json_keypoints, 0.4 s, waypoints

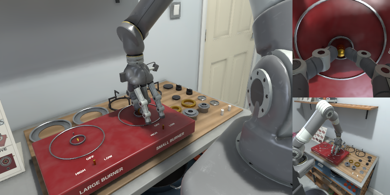R 534 -127 930, -2 1 -100, -98 18 2, 10, tips 0 -18 175, 30 95 176, 0 15 178, -30 95 176. Base. Camera 46 322 1289, 64 -64 -43, -73 -68 -6
{"arm": {"points": [536.4, -127.9, 1050.4, 548.7, -129.7, 930.1, 519.3, -124.3, 930.7], "thumb": [0.0, -18.1, 175.2], "index": [30.3, 95.2, 175.9], "middle": [0.0, 15.0, 177.8], "ring": [-30.3, 94.5, 176.3]}, "base": [0.0, 0.0, 0.000]}

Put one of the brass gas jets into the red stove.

{"arm": {"points": [535.6, -128.6, 1048.2, 542.4, -131.8, 928.0, 524.8, -122.3, 928.4], "thumb": [0.0, -4.1, 169.7], "index": [30.3, 95.0, 176.0], "middle": [0.0, -6.5, 168.6], "ring": [-30.3, 94.1, 176.5]}}
